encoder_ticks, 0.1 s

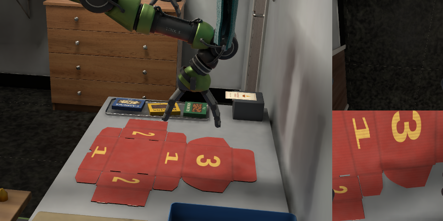R joints -5 67 9 4 -116 6, 692 -154 953, 0 0 -100, 100 0 0, 126, tips 0 -75 146, 12 74 147, -12 74 147. L joints 49 78 1 -30 -106 -50, 478 752 1051, 0 0 -100, -100 0 0, 126, tips 0 75 145, 12 -74 147, -12 -74 147. Torso joints 671. Camera 769 -1384 1486, -11 92 -38, 99 14 3
1986,2806,2154,2092,733,2115,126,0,-75,146,12,74,147,-12,74,147,2603,2940,2065,1705,837,1474,126,0,75,145,12,-74,147,-12,-74,147,671

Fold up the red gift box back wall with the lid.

1985,2793,2180,2093,718,2116,126,0,-75,146,12,74,147,-12,74,147,2600,2931,2082,1706,830,1473,126,0,75,145,12,-74,147,-12,-74,147,671
